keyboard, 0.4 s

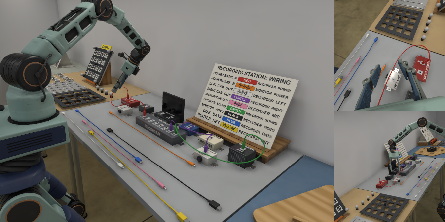R -270 377 1292, -53 83 17, 20 -8 98, 60. Base. Camera 533, 1 37 93, 100 -3 0

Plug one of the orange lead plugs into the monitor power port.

> a13 f21 s23 i6 e22 j10
